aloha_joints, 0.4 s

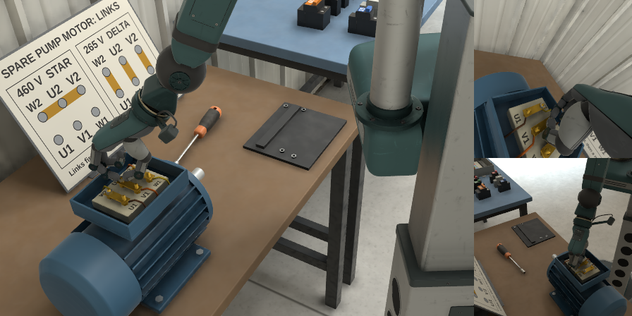R joints -91 46 108 -13 7, 29 585 206, -8 5 -100, 8 100 4, 0, tips 18 36 106, 18 57 108, 6 44 71. Torso joints 774. Base. Camera -720 336 868, 77 5 -64, 1 -100 -6
[-1.592, 0.797, 1.882, -0.229, 0.124, 0.00, 0.018, 0.036, 0.106, 0.018, 0.057, 0.108, 0.006, 0.044, 0.071, 0.774, 0.000, 0.000, 0.000]

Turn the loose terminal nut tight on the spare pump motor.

[-1.592, 0.797, 1.882, -0.230, 0.124, 0.04, 0.013, 0.034, 0.105, 0.024, 0.060, 0.108, 0.006, 0.044, 0.071, 0.774, 0.000, 0.000, 0.000]
